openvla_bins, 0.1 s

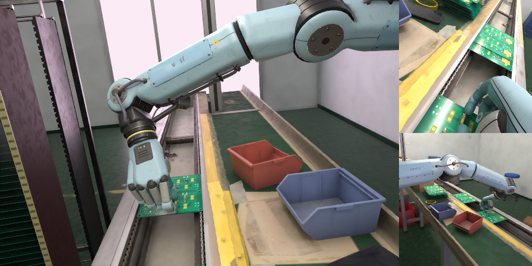R -49 143 572, 35 88 31, 6 31 -95, 9, tips 18 30 107, 18 63 108, 7 45 66, -10 42 59, -21 41 53. Camera 302, -10 -95 -30

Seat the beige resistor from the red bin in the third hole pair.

128 129 128 128 128 128 0 128 128 128 128 128 128 128 128 128 128 128 128 128 128 128
